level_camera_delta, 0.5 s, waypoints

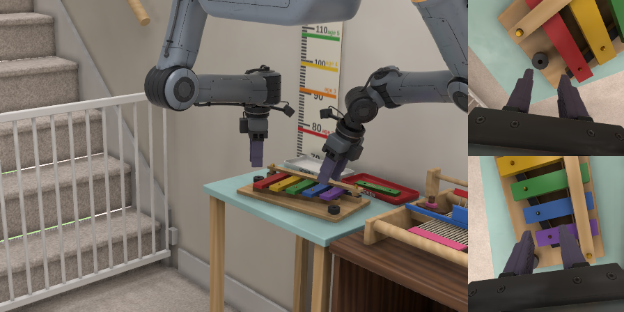R 243 535 1544, -28 93 22, 68 3 73, 38. L 65 536 1677, 0 100 0, 7 0 -100, 38. Base. Camera 622, 0 30 95, 100 -1 0

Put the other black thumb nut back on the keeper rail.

R509501432482442461500 L500500500 B500500500
